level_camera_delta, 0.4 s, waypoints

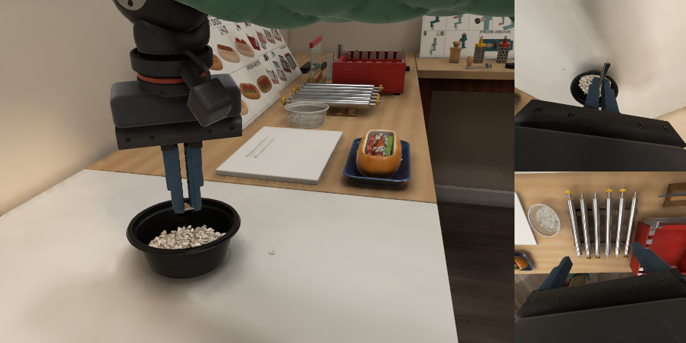R 208 55 1305, 0 100 0, 9 0 100, 110. L -79 192 403, -3 99 13, -97 0 -25, 6. Camera 323, -1 38 92, 100 3 0

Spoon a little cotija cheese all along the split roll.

R500500500500500500500 L459501497494549499494
